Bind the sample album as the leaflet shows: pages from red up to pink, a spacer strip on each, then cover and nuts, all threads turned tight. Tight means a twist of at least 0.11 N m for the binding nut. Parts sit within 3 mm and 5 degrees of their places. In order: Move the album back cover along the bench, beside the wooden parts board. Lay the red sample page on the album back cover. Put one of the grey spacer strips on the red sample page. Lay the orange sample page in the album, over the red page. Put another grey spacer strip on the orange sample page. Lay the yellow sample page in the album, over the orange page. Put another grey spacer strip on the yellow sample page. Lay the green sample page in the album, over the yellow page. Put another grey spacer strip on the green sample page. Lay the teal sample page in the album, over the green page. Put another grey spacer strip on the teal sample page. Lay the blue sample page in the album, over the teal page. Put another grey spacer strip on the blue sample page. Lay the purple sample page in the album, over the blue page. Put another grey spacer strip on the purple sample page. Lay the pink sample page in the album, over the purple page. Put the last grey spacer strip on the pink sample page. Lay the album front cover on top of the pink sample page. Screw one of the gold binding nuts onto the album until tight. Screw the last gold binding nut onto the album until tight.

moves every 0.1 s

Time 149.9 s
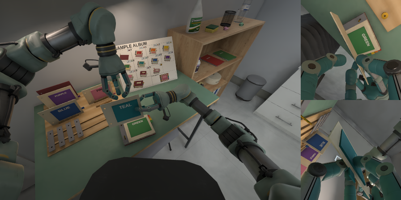C547 R483606333408500461508402480000t500493646i510506647m494502645e579611299 L466585333511597476461526588019t500518647i515492647m485491647e401548315

R503502499494500497500
R506504499488501493500
R509506499483502490500 Lt500504500i504497500m496498500
R512509500477502487500 L496502498500495502500t500512500i511493500m489494500
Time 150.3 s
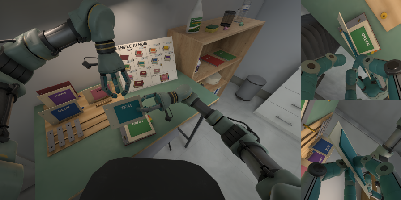C547 R484607334407502462501400492000t500493646i510506647m494502645e581611299 L466583333511597476462526589020t500519646i516491647m485491647e401546315

R513511499473502485500 L490507497499488503500t500512500m489494500
R514512500470503483500t500518489i471484477 L478517495498478506500
R513512500470503483500 L467525494497469507500i504498500
R513512500469503483500 L455534493496464509500
